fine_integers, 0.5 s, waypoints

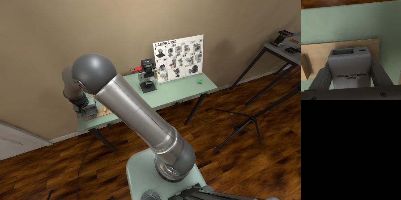R 483 357 25, 9 1 -100, 0 100 1, 57. Base. Camera 1 124 665, 56 -21 -81, -35 -94 0
48320,35684,2468,26,30528,82,5730,0,0,0

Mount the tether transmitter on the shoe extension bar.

48320,35517,3967,68,30527,78,4754,10,0,-1
